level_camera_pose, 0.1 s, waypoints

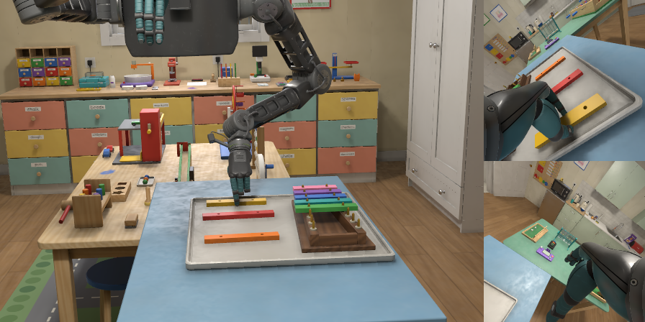R -171 57 1291, 0 100 0, 6 0 -100, 96, tips 15 -12 123, 21 106 124, 4 106 125, -13 107 122. L -27 532 1697, 1 100 -1, -5 1 100, 11, tips 15 -27 124, 15 -63 126, 6 -44 68, -10 -40 60. Camera 555, -1 24 97, 100 2 0
R457514573500600500506500400096t500500500i500500500m500500500r500500500 L493633674501600499495501600011t500500500i500500500m500500500r500500500

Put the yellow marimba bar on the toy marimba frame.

L494630674500600499494501600000t501488497i502513496m500500497r500499497
